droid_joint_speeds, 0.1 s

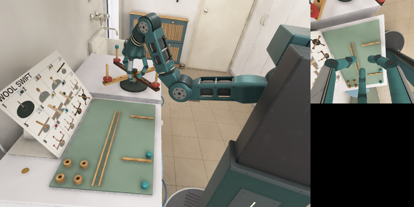R joints -90 65 86 -17 -112 -168, 110 548 243, 2 0 -100, -41 -91 -1, 33, tips 0 -25 152, 22 12 152, -21 12 152. Torso joints 589. Base. Camera -553 269 621, 79 19 -58, 32 -94 12

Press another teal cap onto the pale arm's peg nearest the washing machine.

[-0.45, -0.12, 0.08, -0.05, 0.04, -0.05, 0.78, 0.000, 0.000, 0.000, 0.000, 0.000, 0.000, 0.000, 0.000, 0.000, 0.000, 0.000, 0.000, 0.00]
